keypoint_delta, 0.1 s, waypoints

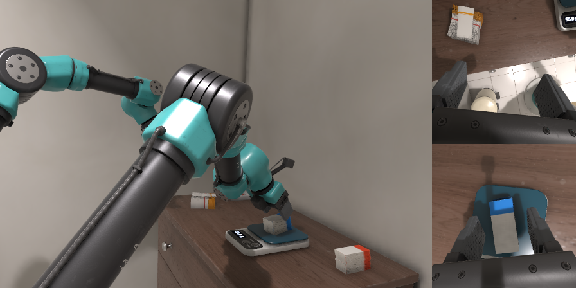R 183 306 948, 50 76 42, 64 0 -77, 60. L -148 183 1145, 56 83 3, 7 -1 -100, 94. Camera 1353, 1 13 99, 100 -4 0

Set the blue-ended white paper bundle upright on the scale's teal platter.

R480445472478502526522502474 L500500500
